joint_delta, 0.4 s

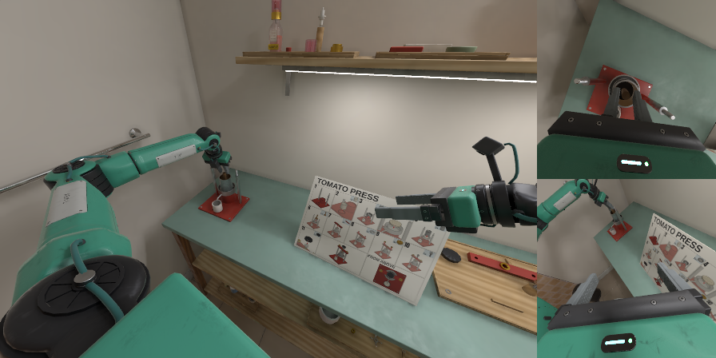R joints 56 24 -30 119 -96 87 12, 510 -16 385, 13 81 -58, 91 -33 -25, 110. L joints 70 79 -70 89 -105 71 31, 603 631 190, 35 13 -93, 35 -94 0, 25. Torso joints 630. Base. Camera 128 51 657, 67 45 -58, 56 -83 0

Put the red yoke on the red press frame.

L545503537527495588567500 B500500500
